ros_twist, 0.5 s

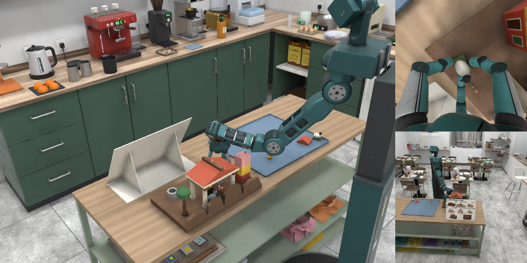R 534 121 57, -2 -1 -100, -29 96 -1, 39, tips 0 -28 152, 24 14 153, -24 14 152. Base. Camera -361 1381 1111, 55 -68 -49, -79 -61 -4

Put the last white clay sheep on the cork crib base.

twist: {linear: {x: 0.002, y: -0.007, z: 0.064}, angular: {x: 0.00, y: 0.00, z: -0.02}}
gripper: {position: 0.040}
thumb: {thumb_x: 0.000, thumb_y: 0.000, thumb_z: 0.000}
index: {index_x: 0.000, index_y: 0.000, index_z: 0.000}
middle: {middle_x: 0.000, middle_y: 0.000, middle_z: 0.000}
cmd_vel: {linear: {x: 0.000, y: 0.000}, angular: {z: 0.000}}
